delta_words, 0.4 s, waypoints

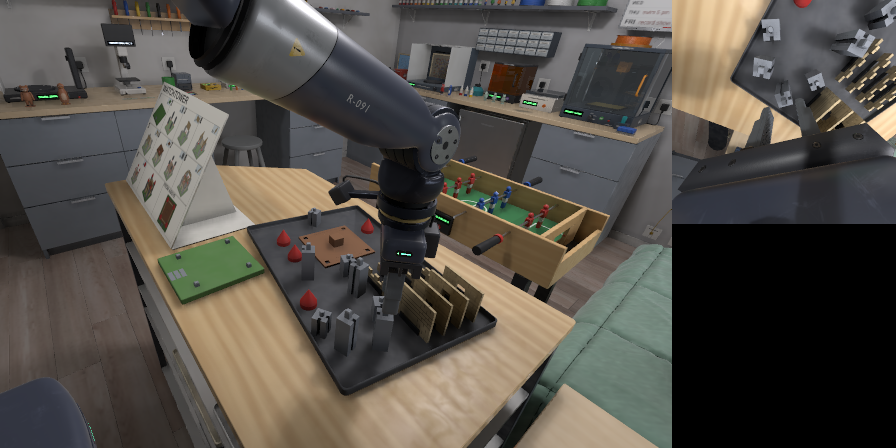R 95 322 373, 0 100 0, 12 0 99, 35. Base. Camera 429, 3 50 87, 100 -6 0

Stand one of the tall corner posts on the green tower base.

R left 4 down 52 away 1 tipaway 0 B500500500
